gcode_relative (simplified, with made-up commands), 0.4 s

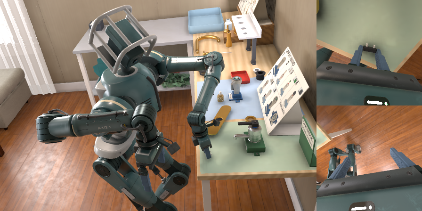R 317 -450 327, 0 0 -100, 0 -100 0, 110. L 366 -13 17, 15 8 -98, 51 -86 1, 35. Base. Camera 645 -1052 1023, -35 75 -55, 93 34 -13

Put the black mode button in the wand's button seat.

T2 G91 G1 X12.3 Y51.7 Z43.2 A-10.9 B-1.1 C25.8 S23.5
